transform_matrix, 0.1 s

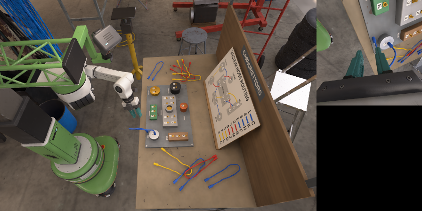R 535 81 148, 25 -32 -91, 96 -6 28, 30. Base. Camera 730 -493 1125, -5 55 -84, 100 0 -7
matrix: 0.147 0.957 0.250 0.535 0.944 -0.061 -0.324 0.081 -0.295 0.283 -0.912 0.148; gripper: 0.030
base: 0.000 0.000 0.000

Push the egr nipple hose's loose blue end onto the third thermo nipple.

matrix: 0.020 0.944 0.331 0.539 0.933 0.101 -0.345 0.074 -0.359 0.316 -0.878 0.131
